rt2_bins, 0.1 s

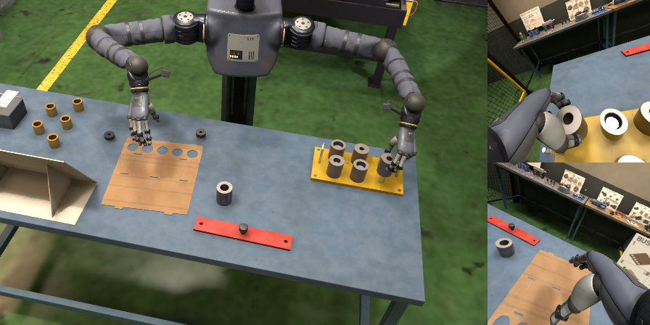R 523 -306 195, 5 29 -96, 98 -18 0, 96, tips 15 -12 123, 21 106 124, 4 106 125, -13 107 122, -28 104 102. L 564 527 123, 1 -29 -96, -100 -7 1, 48, tips 15 -12 124, 24 -75 125, 6 -76 125, -10 -43 56, -22 -42 51. Base. Camera 1790 -55 1371, -69 4 -72, 0 100 5

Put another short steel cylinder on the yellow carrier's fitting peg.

0 128 128 128 128 128 128 0 128 128 128 128 128 128 128 128 128 128 128 128 128 128 128 128 128 124 128 128 128 166 128 128 128 128 128 128 128 128 128 128 128 128 128 128 128 128 128 128
